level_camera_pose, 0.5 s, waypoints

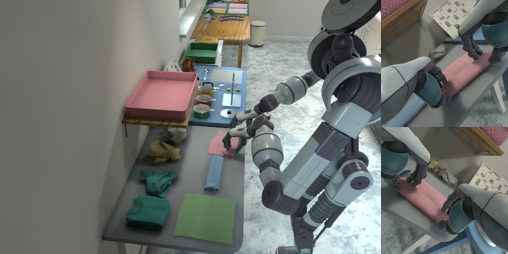R 278 1104 1593, -17 98 5, -98 -17 13, 28, tips 21 34 153, 30 82 155, 6 82 155. L 227 1105 1441, -17 98 5, 87 17 -46, 28, tips 21 -34 153, 30 -82 155, 6 -82 154. Base. Camera 1892, -1 56 83, 100 1 0
R570776648483598505402483513028t500500500i500500500m500500500 L557776610483598505587517454028t500500500i500500500m500500500 B500500500

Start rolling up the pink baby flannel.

R570781648479597508403478513028m500499500 L557782610479598506586522454028
